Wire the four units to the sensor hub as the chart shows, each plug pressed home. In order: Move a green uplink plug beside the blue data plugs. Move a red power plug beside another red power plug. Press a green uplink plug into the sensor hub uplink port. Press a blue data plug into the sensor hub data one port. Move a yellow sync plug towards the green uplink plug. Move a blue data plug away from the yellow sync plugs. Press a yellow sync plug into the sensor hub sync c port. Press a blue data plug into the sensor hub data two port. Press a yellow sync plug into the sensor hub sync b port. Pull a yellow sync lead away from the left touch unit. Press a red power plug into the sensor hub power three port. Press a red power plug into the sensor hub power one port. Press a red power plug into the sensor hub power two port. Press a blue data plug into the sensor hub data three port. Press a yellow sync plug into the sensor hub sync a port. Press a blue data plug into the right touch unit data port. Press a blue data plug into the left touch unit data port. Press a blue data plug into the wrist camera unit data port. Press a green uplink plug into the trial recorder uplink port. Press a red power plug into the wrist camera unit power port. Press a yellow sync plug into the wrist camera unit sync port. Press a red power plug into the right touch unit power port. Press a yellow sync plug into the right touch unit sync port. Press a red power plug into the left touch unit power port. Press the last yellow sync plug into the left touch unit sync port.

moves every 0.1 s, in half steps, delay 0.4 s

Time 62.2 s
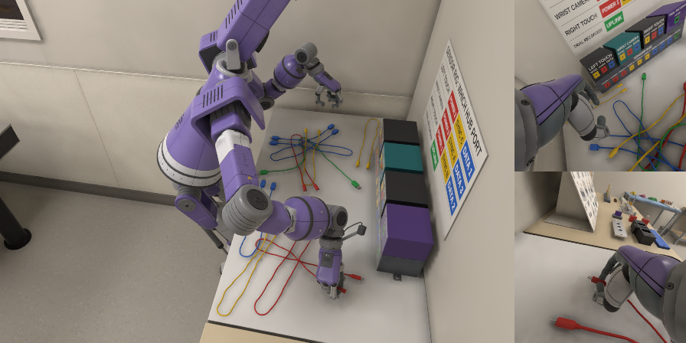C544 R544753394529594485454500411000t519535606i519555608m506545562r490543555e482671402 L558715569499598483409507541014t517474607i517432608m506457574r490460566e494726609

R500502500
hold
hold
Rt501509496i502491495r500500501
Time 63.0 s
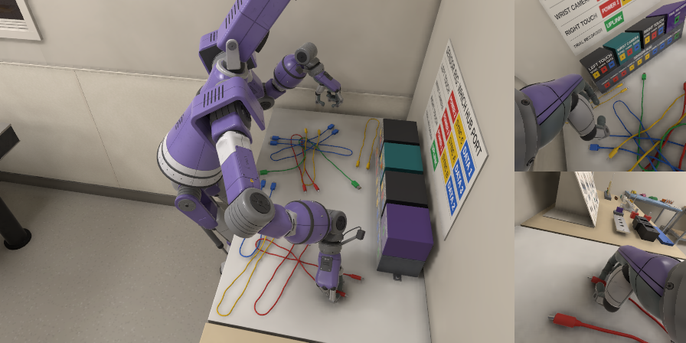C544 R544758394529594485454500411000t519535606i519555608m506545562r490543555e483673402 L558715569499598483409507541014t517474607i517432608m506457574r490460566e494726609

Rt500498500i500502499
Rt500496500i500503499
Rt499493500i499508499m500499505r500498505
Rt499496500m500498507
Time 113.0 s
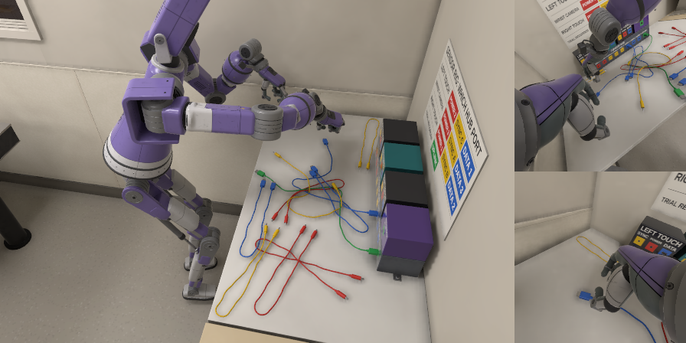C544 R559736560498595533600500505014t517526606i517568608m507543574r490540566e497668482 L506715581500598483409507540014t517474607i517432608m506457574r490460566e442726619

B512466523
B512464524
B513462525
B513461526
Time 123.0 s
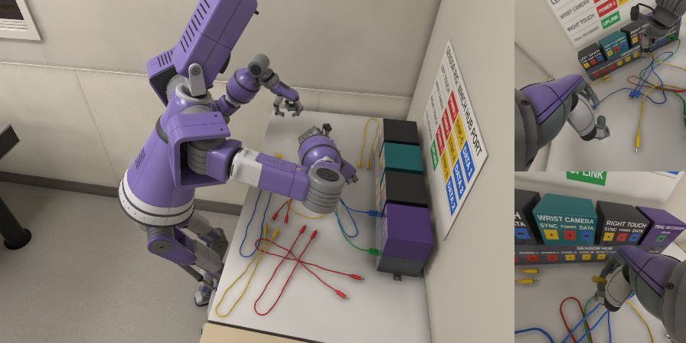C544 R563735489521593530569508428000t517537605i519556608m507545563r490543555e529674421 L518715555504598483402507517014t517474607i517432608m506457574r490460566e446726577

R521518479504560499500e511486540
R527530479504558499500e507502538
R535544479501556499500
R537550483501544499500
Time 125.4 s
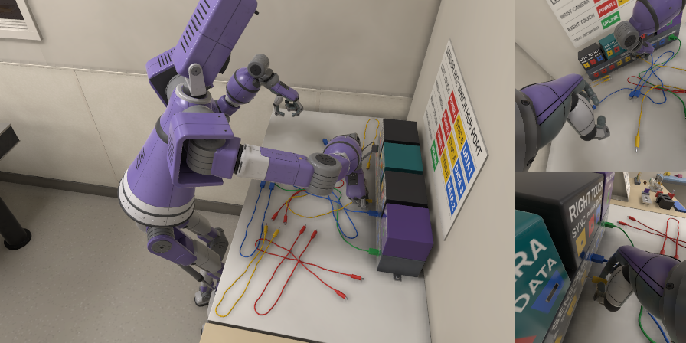C544 R582752476544590501473514405000t517537605i519556608m507545563r490543555e531682443 L518715555504598483402507517014t517474607i517432608m506457574r490460566e446726577

hold
R501500501
R496500501
R492500503
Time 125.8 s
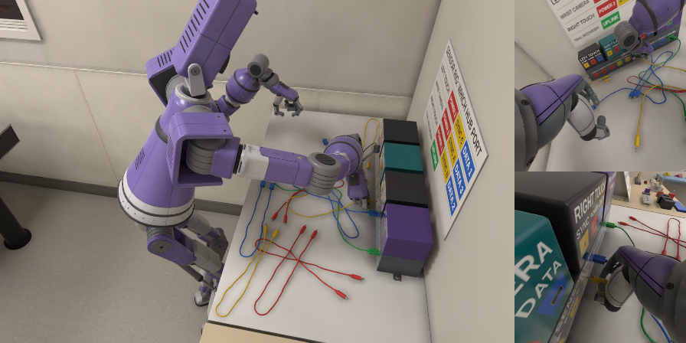C544 R583752476544590501473514405000t516537605i519556608m507545563r490543555e531682443 L517715555504598483402507517014t517474607i517432608m506457574r490460566e446726577

R489500503
R492500503
R496500501
hold
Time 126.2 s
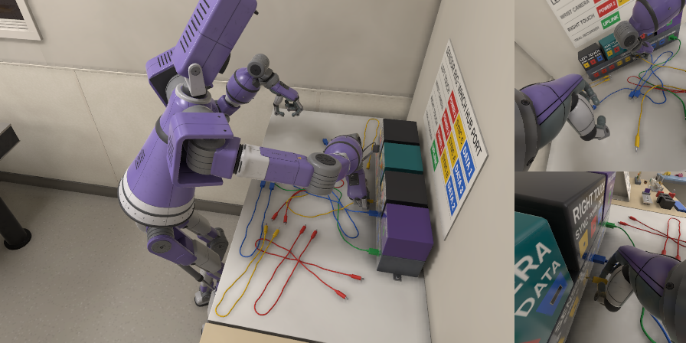C544 R582752476545590501474514405000t516537605i519556608m507545563r490543555e531682443 L518715555504598483402507517014t517474607i517432608m506457574r490460566e446726577

hold
hold
R501498501500502500500
R503496500500504500500
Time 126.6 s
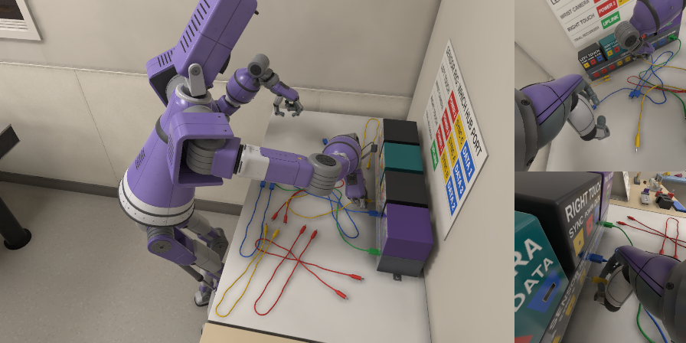C544 R581752477544590501474514405000t517537605i519556608m507545563r490543555e531682442 L518715555504598483402507517014t517474607i517432608m506457574r490460566e446726577

R504498501
R506498500
R507500499
R510500499
R510500499
R508500497
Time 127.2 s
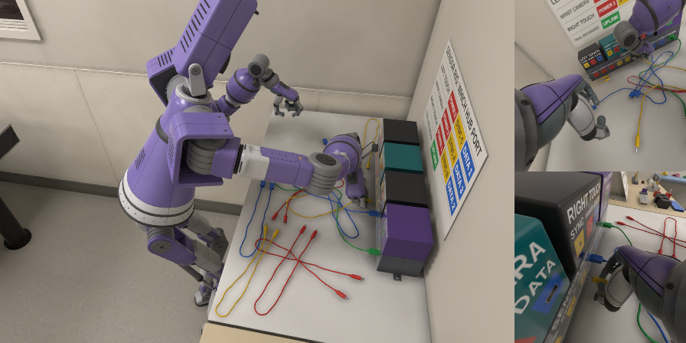C544 R581752477544590500472514405000t517537605i519556608m507545563r490543555e531682443 L518715555504598483402507517014t517474607i517432608m506457574r490460566e446726577

R508498497
hold
hold
R501500499
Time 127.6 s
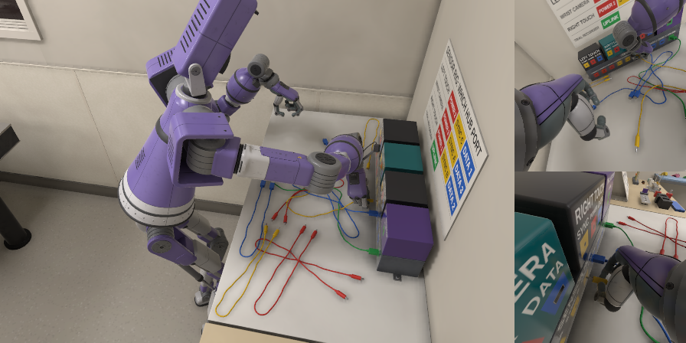C544 R583752477544590500472514405000t516537605i519556608m507545563r490543555e531682444 L518715555504598483402507517014t517474607i517432608m506457574r490460566e446726577

R497500500
R492500503
R487500504
hold
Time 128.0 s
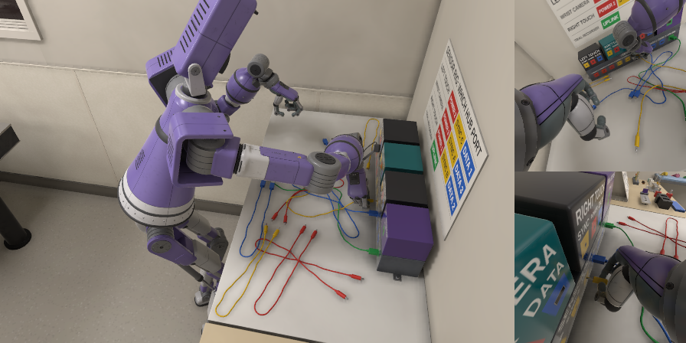C544 R583752477544590500472514405000t516537605i519556608m507545563r490543555e531682444 L518715555504598483402507517014t517474607i517432608m506457574r490460566e446726577

hold
hold
R500504497500502500500
R501508496500504500500
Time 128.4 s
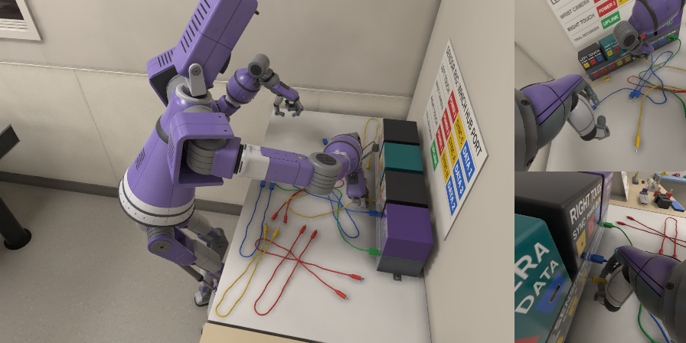C544 R581752477544590500472514405000t516537605i519556608m507545563r490543555e531682443 L518715555504598483402507517014t517474607i517432608m506457574r490460566e446726577

R503508497
R507504499
R507500499
R508498497
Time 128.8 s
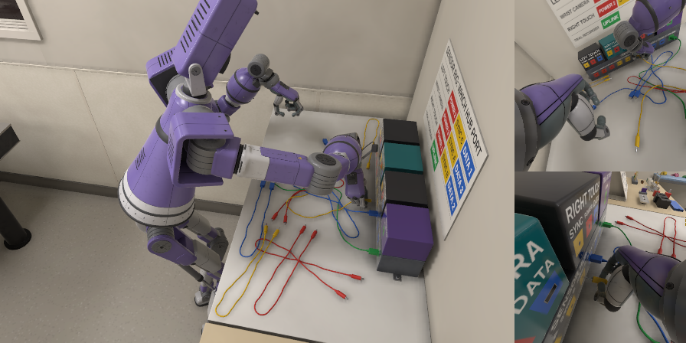C544 R581752477544590500471514405000t517537605i519556608m507545563r490543555e531682443 L518715555504598483402507517014t517474607i517432608m506457574r490460566e446726577

R508498497
R508500497
hold
R504500499
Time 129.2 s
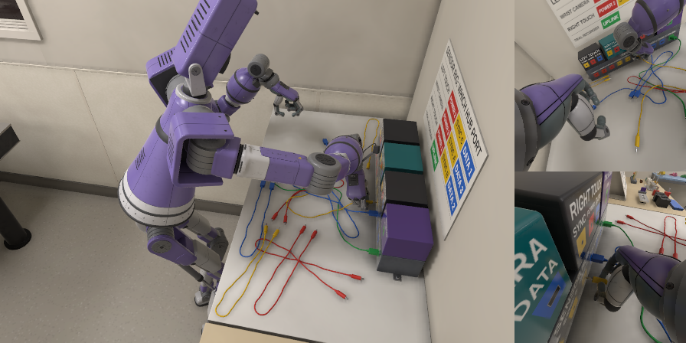C544 R582753476544590499470514406000t517537605i519556608m507545563r490543555e531683444 L518715555504598483402507517014t517474607i517432608m506457574r490460566e446726577

hold
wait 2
R508498497500504500500
R513496496500506500500
R518496496500506500500
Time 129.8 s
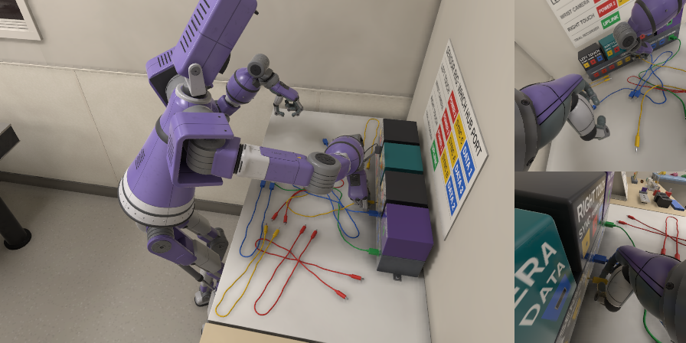C544 R583753476544590500470514406000t516537605i519556608m507545563r490543555e531683444 L518715555504598483402507517014t517474607i517432608m506457574r490460566e446726577

R521498493500506500500
R524498493
R527498493
R525498491
hold
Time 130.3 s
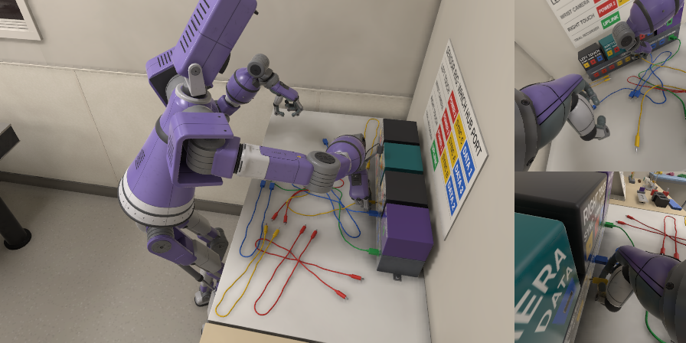C544 R584753476544590498467514406000t515537605i519556608m507545563r490543555e531683445 L518715555504598483402507517014t517474607i517432608m506457574r490460566e446726577

hold
hold
hold
hold
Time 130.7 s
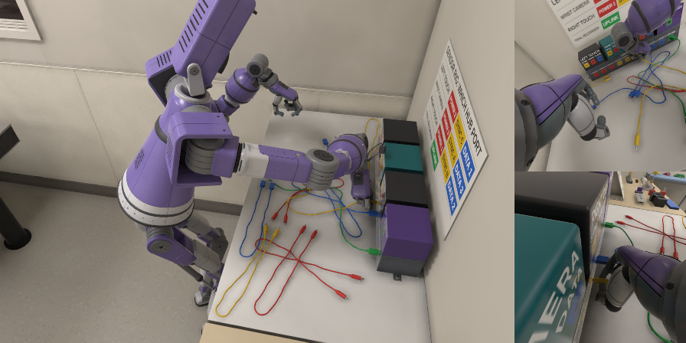C544 R586752475544590497466514407000t514537605i519556608m507545563r490543555e531683447 L517715556504598483402507517014t517474607i517432608m506457574r490460566e446726577

R506500494t503511494i502487493
R497500497t500499500i500499500
R497500497i499500500
Rt499499499i497502499
R497494497t499499499i499502499
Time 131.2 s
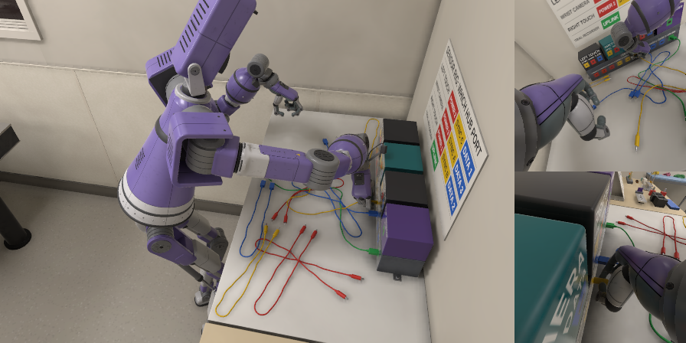C544 R586752475544590497466514407000t515537605i519556608m507545563r490543555e531683447 L517715555504598483402507517014t517474607i517432608m506457574r490460566e446726577

R493486499499500499500t500498500i500502500
R482468501494500497500t501495500i499506499m500499504r500498504
R470454507492500497500t503495501i500504500m500500506r500499505
R458442511489500500500t503498501m500500506r500499506e508456497
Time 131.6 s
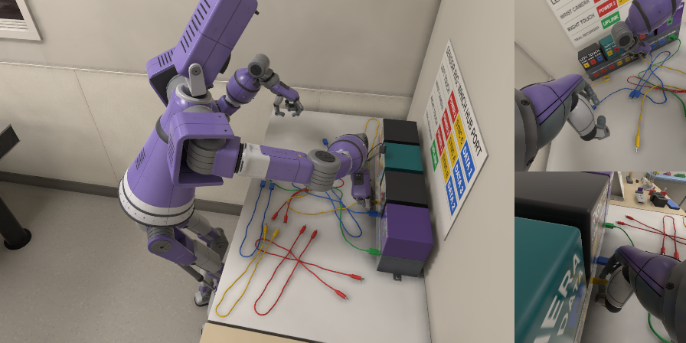C544 R586752475544590497466514407002t514534605i518558608m507545563r490543555e531682446 L518715555504598483402507517014t517474607i517432608m506457574r490460566e446726577

R448438513484500501500m500500506r500499506e511438508
R449444511483500503500m500499505r500499505e509440517
R458458509487502504500r500499504e506456517
R476474504492502503500m499499502e503474511
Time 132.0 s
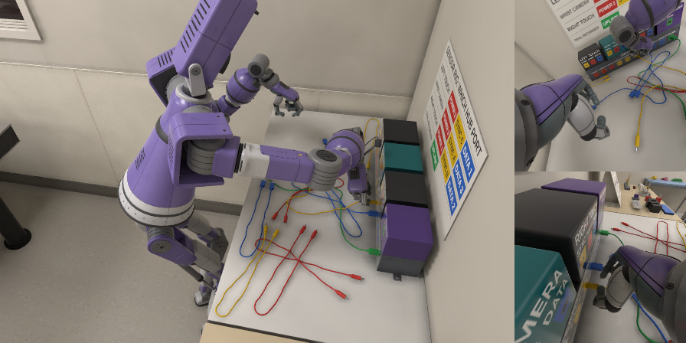C544 R580743476546589492466509406009t516530606i518563608m507545568r490542560e532677444 L518715555504598483402507517014t517474607i517432608m506457574r490460566e446726577

Re501490507
Rm500500501
hold
R499502501501498501500t501503500i500497500
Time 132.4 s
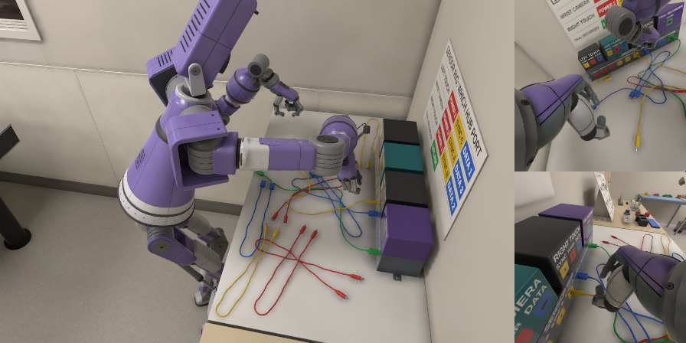C544 R572734478545588485466501406008t517531606i518563608m507544573r490541565e533668446 L518715555504598483402507517014t517474607i517432608m506457574r490460566e446726577

R497502503501488501500t501503499i500497499e500488494
R496500504501474501500t501509496i501491496m500500498r500500498
R492500511501460504500t500501499i500498499m499500500r500499500
R484502518500448506500t500506497i501494497m500500498r500500498
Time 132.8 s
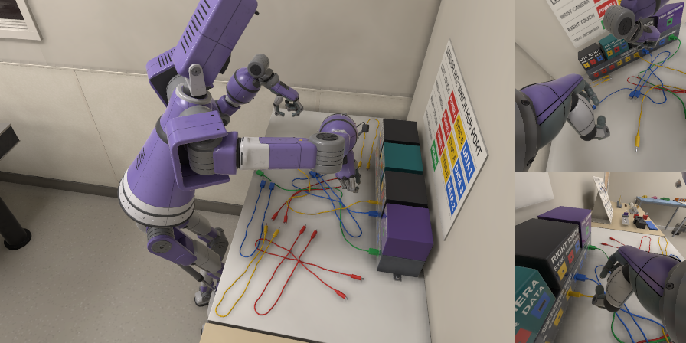C544 R571734478544588484466500406007t517531606i518563608m506543574r490540566e534667447 L518715555504598483402507517014t517474607i517432608m506457574r490460566e446726577

R483502523500442506500t499497502i499504502m500500501r500500501
R480502525500438506500i499503502m500500501
R479502527500438506500
R477502528499438507500r500500501
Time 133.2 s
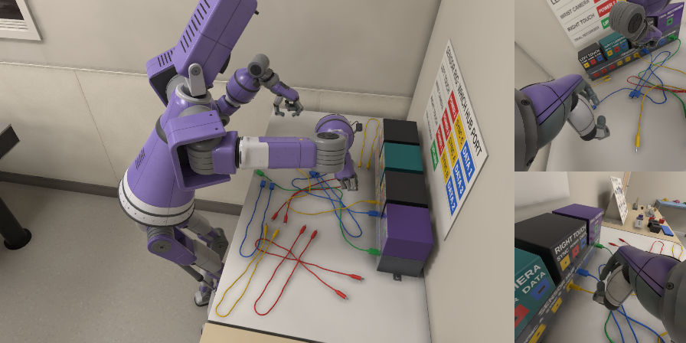C544 R570734480544589494487500401000t518537604i519557606m506543573r490540565e534665445 L518715555504598483402507517014t517474607i517432608m506457574r490460566e446726577

R479502530497440506500t500499501
R479502530497440506500
R477502531497438506500e496478476
R477502531497436506500e496476476
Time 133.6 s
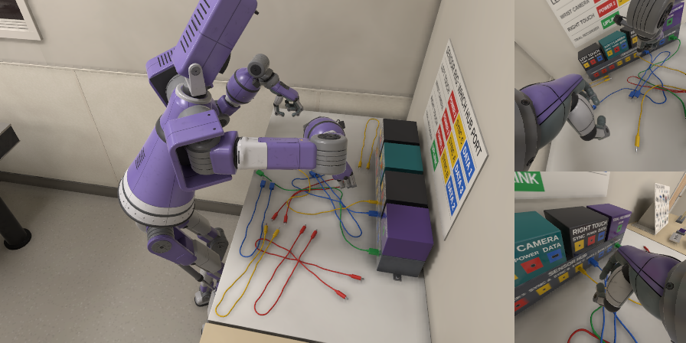C544 R565735486539591513531500405002t517535606i518560608m506543574r490540566e534661439 L518715555504598483402507517014t517474607i517432608m506457574r490460566e446726577

R477502531497438503500
R479502530496440504500
R480500531496438504500
R480504531494438503500
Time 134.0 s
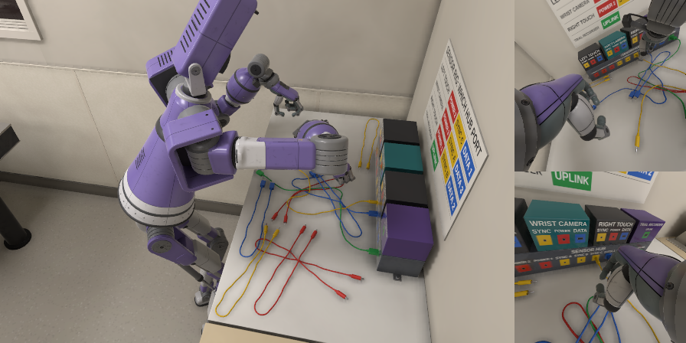C544 R560735493527593525569500427003t517534607i518560608m506543574r490540566e533657435 L518715555504598483402507517014t517474607i517432608m506457574r490460566e446726577

R480506531496438501500
R482508530496440501500e493510470
R482514530496440501500e494526469
R483520528494440500500e494534469
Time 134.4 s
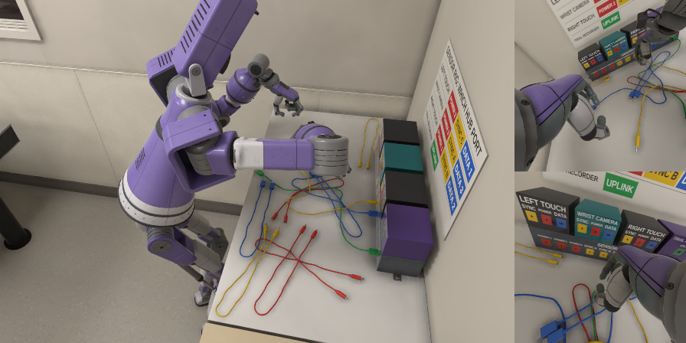C544 R555736500511594531593500464003t517534607i518560608m506543574r490540566e532654430 L518715555504598483402507517014t517474607i517432608m506457574r490460566e446726577

R486528523496448499500e496536476
R490528518499456499500e496536482
R493536510499468501500e497534489
R499532504500480500500e499522496
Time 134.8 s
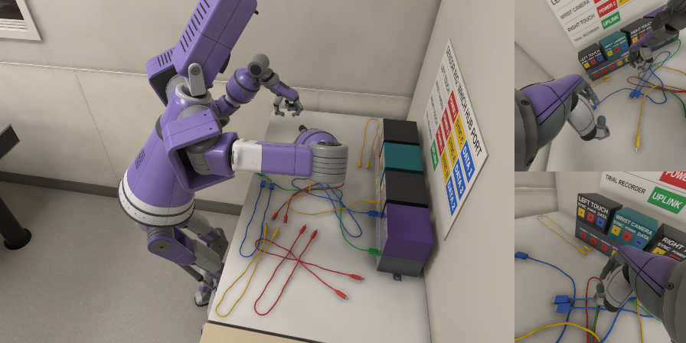C544 R551738506498596529600500507003t517534607i518560608m506543574r490540566e531655425 L518715555504598483402507517014t517474607i517432608m506457574r490460566e446726577

R500518503500490500500
hold
R500500500500500500500
hold
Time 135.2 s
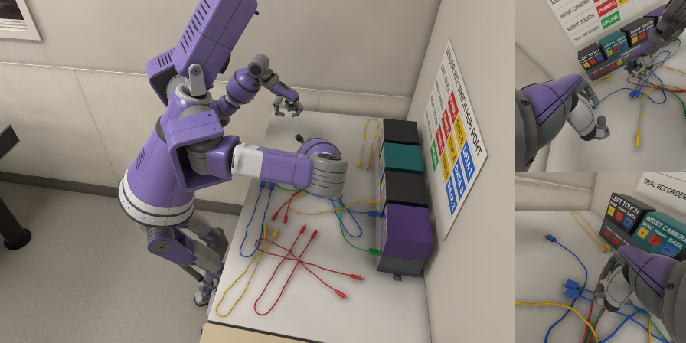C544 R549745509490596525593500537003t517534607i518560608m506543574r490540566e530663422 L518715555504598483402507517014t517474607i517432608m506457574r490460566e446726577

R500502500
R499508504
R497516508
R496526510499502499500
R496534513
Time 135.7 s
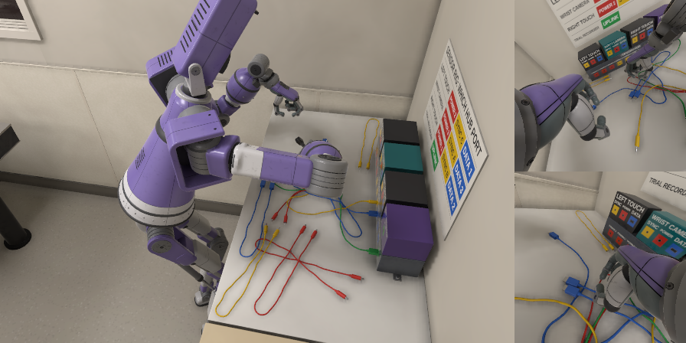C544 R549746509490596524592500538003t517534607i518560608m506543574r490540566e530663422 L518715555504598483402507517014t517474607i517432608m506457574r490460566e446726577

R494538511
R499536507
R500530503
R499524501
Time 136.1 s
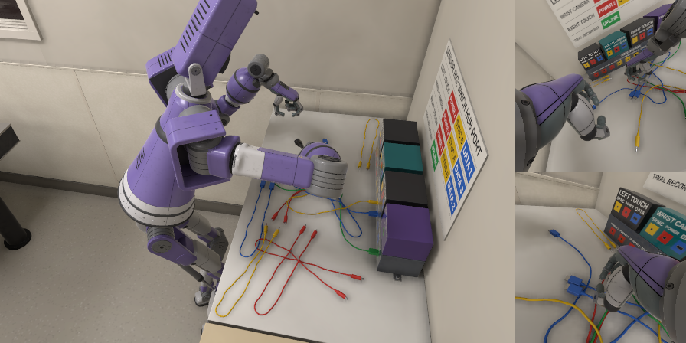C544 R548750511490597524593500538003t517534607i518560608m506543574r490540566e531666424 L518715555504598483402507517014t517474607i517432608m506457574r490460566e446726577

R499516501
R500510500
hold
hold
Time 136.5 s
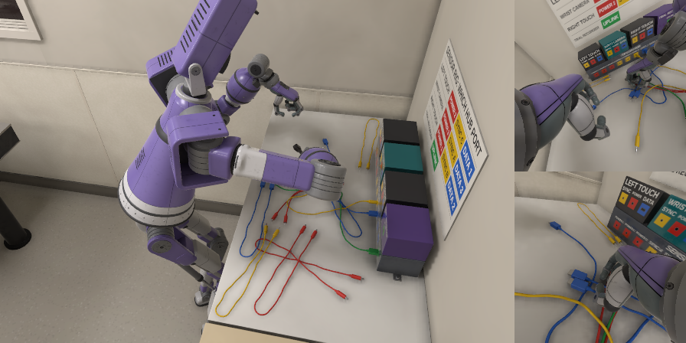C544 R548757512490597524593500538003t517534607i518560608m506543574r490540566e531672427 L518715555504598483402507517014t517474607i517432608m506457574r490460566e446726577

hold
Rt500502500i500498500
Rt500505500i500495500
hold
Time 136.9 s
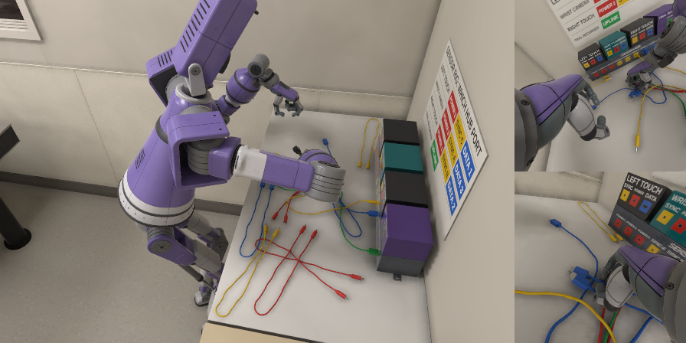C544 R547759512490597524593500538003t517534606i518560608m506543574r490540566e531673427 L518715555504598483402507517014t517474607i517432608m506457574r490460566e446726577

Ri500495500
Ri501495500
Ri501495500
Rt500502500i501495499
Rt500499500i501495499
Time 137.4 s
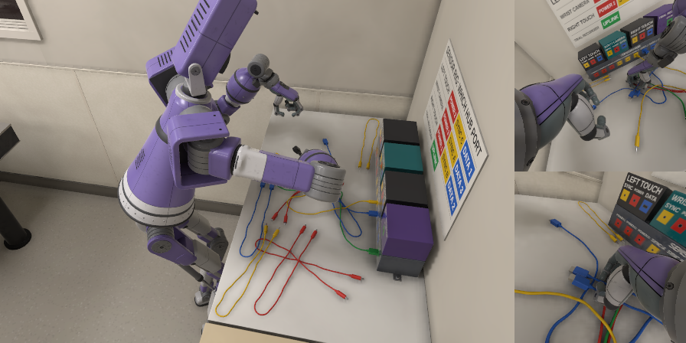C544 R547759512490597524593500538000t517538606i519556608m506543574r490540566e531673427 L518715555504598483402507517014t517474607i517432608m506457574r490460566e446726577

Rt500500499i500499499
Rt501509495i502491494m500500499r500500499
Rt502519489i503484488m500500497r500500497
Rt503525483i505479482
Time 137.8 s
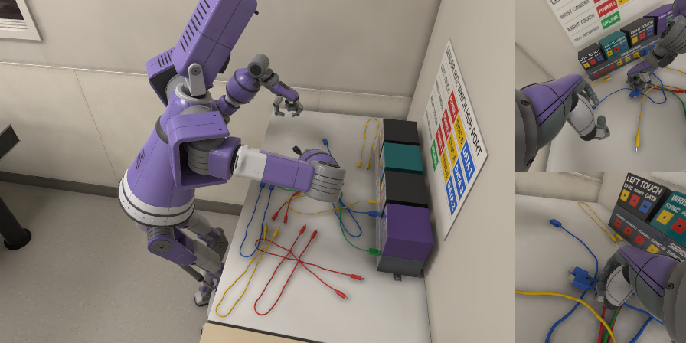C544 R547759512490597524593500538000t518537607i519552609m506543574r490540566e531673427 L518715555504598483402507517014t517474607i517432608m506457574r490460566e446726577

Ri505480483m500500497r500500497
Ri505480483m500500497r500500497
Rm500500497
Rm500500497r500500497
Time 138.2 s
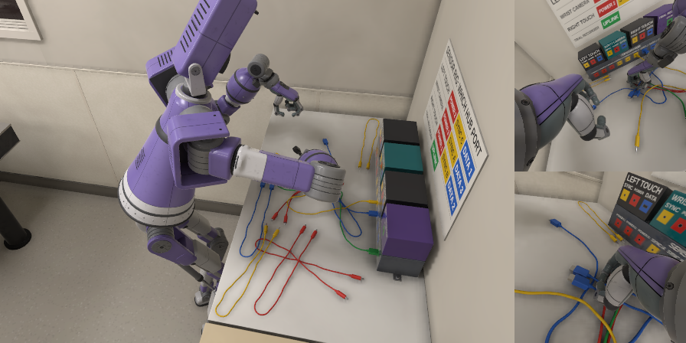C544 R547759512490597524593500538000t518539606i519551607m506543572r490540564e531673427 L518715555504598483402507517014t517474607i517432608m506457574r490460566e446726577

Rm500500497r500500497
R501496501m500500497
R500492503m500500497r500501497
R501484510m500500497
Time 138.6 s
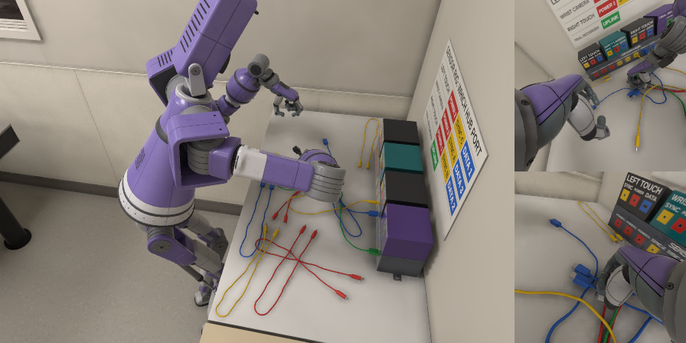C544 R547759512490597524593500538000t518540606i519551607m506544569r490540561e531673427 L518715555504598483402507517014t517474607i517432608m506457574r490460566e446726577

R503478517m500501498
R504476524r500501499
R501482524m500501499
R500490517r500502499
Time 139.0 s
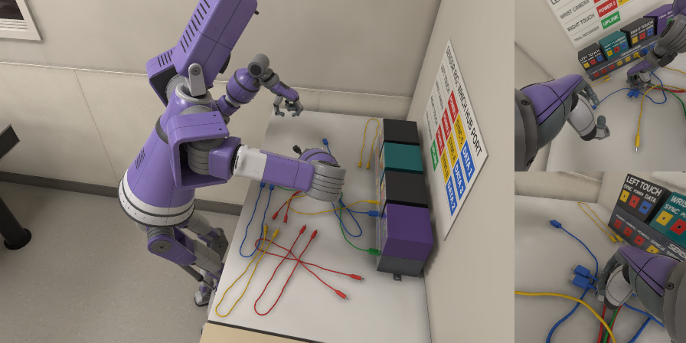C544 R547758513490597524593500537000t517540606i519551607m506544565r490541557e531673427 L518715555504598483402507517014t517474607i517432608m506457574r490460566e446726577

hold
hold
hold
R497496508
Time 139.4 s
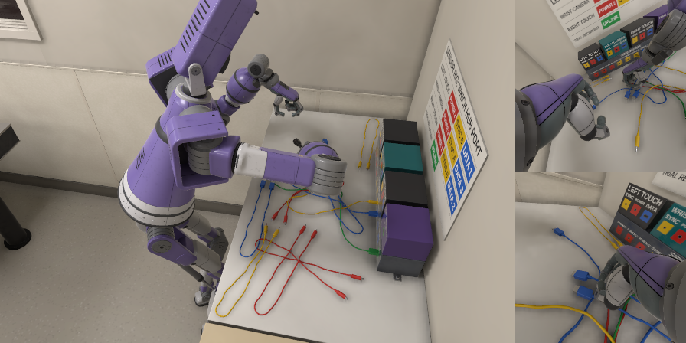C544 R548753517490597524593500537000t517540606i519551607m506545563r490542556e532670431 L518715555504598483402507517014t517474607i517432608m506457574r490460566e446726577

R493494521e504494521
R487492538e507496538
R483494551e506500548
R477496559e504506555
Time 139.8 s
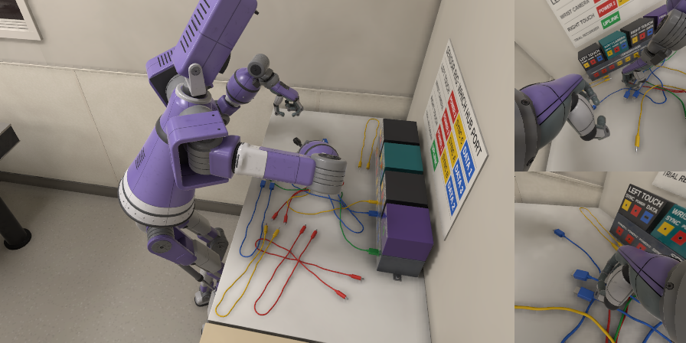C544 R548753518490597524593500537000t517540606i519551607m506545563r490543556e532670431 L518715555504598483402507517014t517474607i517432608m506457574r490460566e446726577

R477498565e502510564
R476506567e499516564
R477506568e496516566
R477512565e493518564
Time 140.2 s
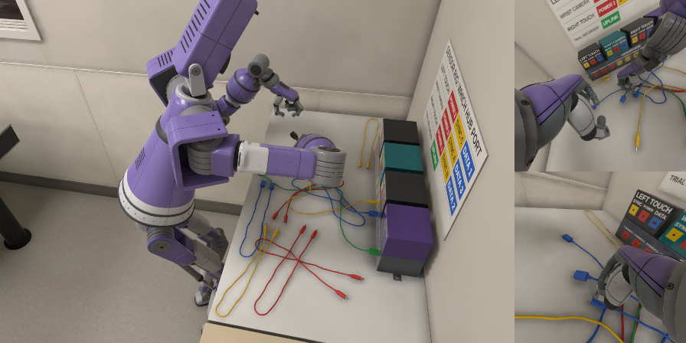C544 R545752528490597524593500538000t517540606i519551607m506545563r490543555e533670440 L518715555504599483402507517014t517474607i517432608m506457574r490460566e446726577

R479518558e489522559
R483518551501500499500e489522551
R485520541
R490520527
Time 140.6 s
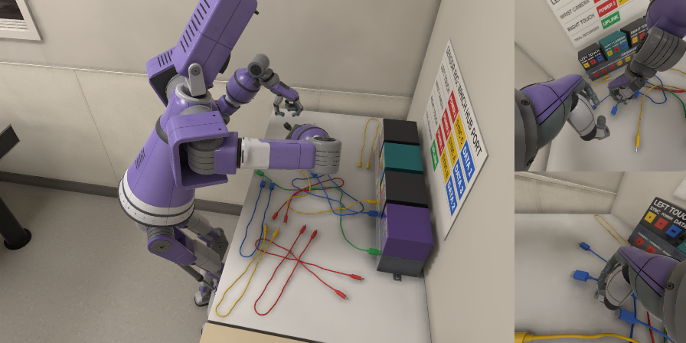C544 R540753541490597524593500538000t517540606i519551607m506545563r490543555e533673454 L518715555504599483402506517014t517474607i517432608m506457574r490460566e446726577

R496512516
R497508506
hold
R500500500
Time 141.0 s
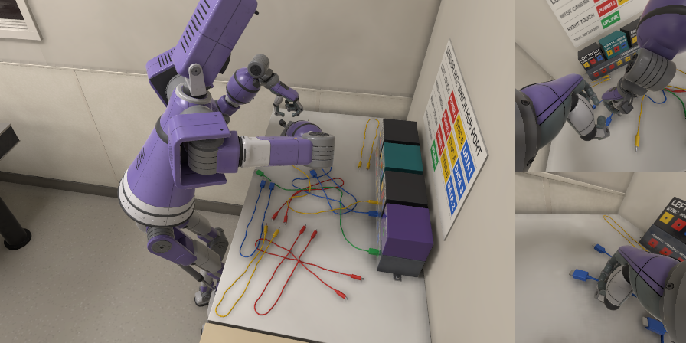C544 R537757550491597524593500538000t517540606i519551607m506545563r490543555e530677462 L518715555504598483402507517014t517474607i517432608m506457574r490460566e446726577

hold
Rt504522484
Rt502515490i503487490m500500502r500499502
R501500499t501500498i500504498m500500504r500497506
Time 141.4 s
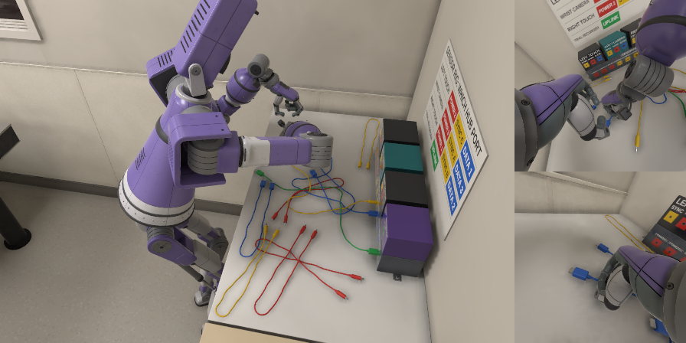C544 R537758551491597524593500538000t517540606i519551607m506545563r490543555e530678463 L518715555504598483402507517014t517474607i517432608m506457574r490460566e446726577

Rt500488501i498515500m500498508r500499507
Rt500485503i498517501m500499509r500498508
Rt499484503i497516501
R500498500t500494500i499506500m500500504
R500488500t500499499i500501500m500500502
R500476497500502500500t500502499i500498500r500500501
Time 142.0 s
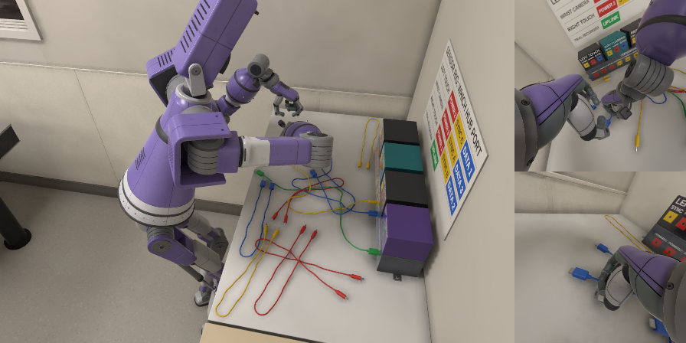C544 R537758551491597524593500537000t518538605i519556606m506544567r490541560e530678463 L518715555504598483402507517014t517474607i517432608m506457574r490460566e446726577

R501456482500504500500
R501442462501506501500
R506442429504510501500
R504460402504514501500
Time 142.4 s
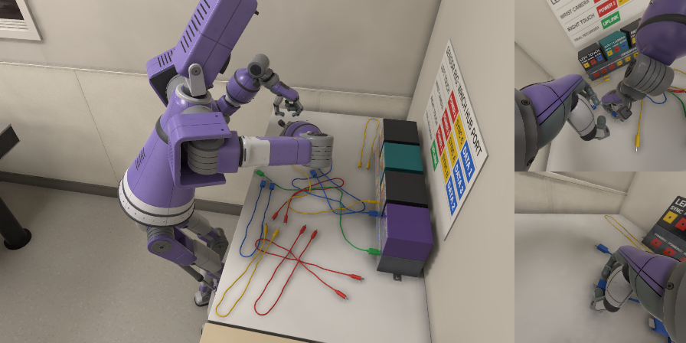C544 R537757551491597524593499537016t517525607i517569607m506543574r490540565e531677463 L518715555504598483402507517014t517474607i517432608m506457574r490460566e446726577

R504474385506516503500
R505488384506516503500e496486391
R505500398504514501500
R504508414503512503500
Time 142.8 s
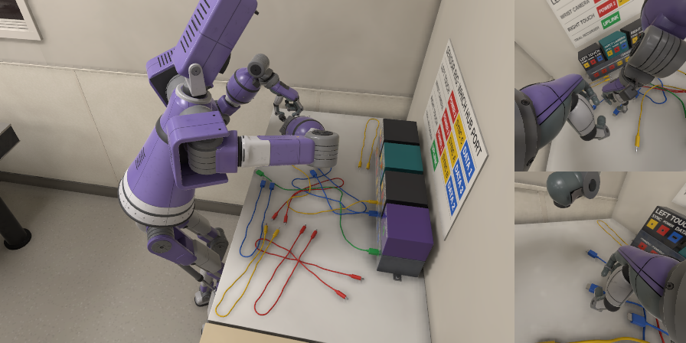C544 R537746540492596527595499532014t517526606i517568607m506543574r490540566e533670449 L518715555504598483402507517014t517474607i517432608m506457574r490460566e446726577

R501514442501508501500
R501516462501506501500
R501512482
hold
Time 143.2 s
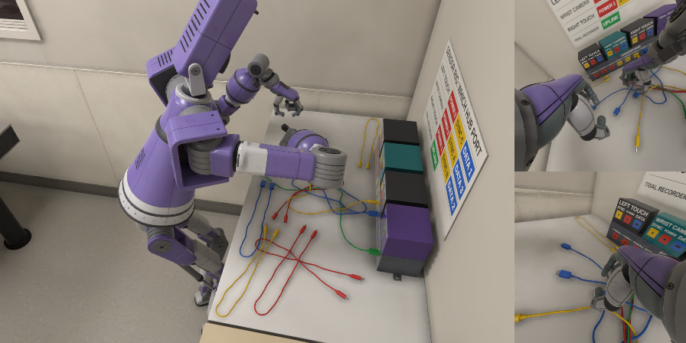C544 R538744518494595531598499522014t517526606i517568607m506543574r490540566e531669428 L518715555504598483402507517014t517474607i517432608m506457574r490460566e446726577

hold
hold
R503506508500494500500
R506512517500486500500
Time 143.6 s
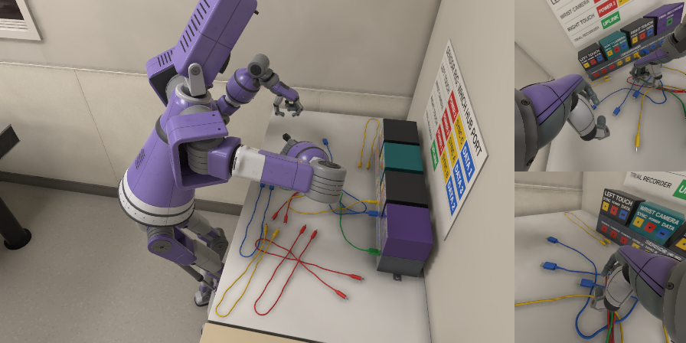C544 R539746511494594533598500518014t517526606i517568607m506543574r490540566e530670424 L518715555504598483402507517014t517474607i517432608m506457574r490460566e446726577

R506522525499480501500
R507530530499476501500
R507536527500478500500
R506538520500484500500
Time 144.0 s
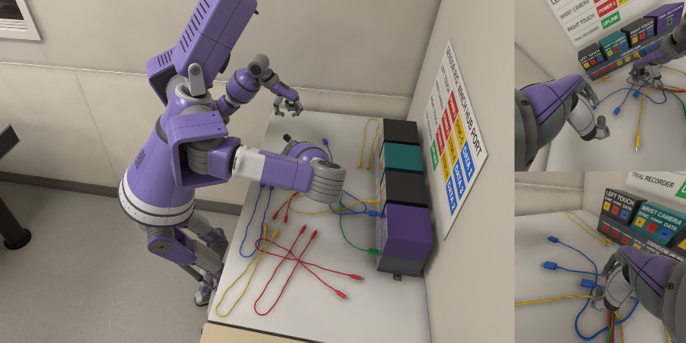C544 R539747513493594532598500521014t517526606i517568607m506543574r490540566e530671424 L518715555504598483402507517014t517474607i517432608m506457574r490460566e446726577

R503534511500490500500
R501528504
R501518501
R501510501
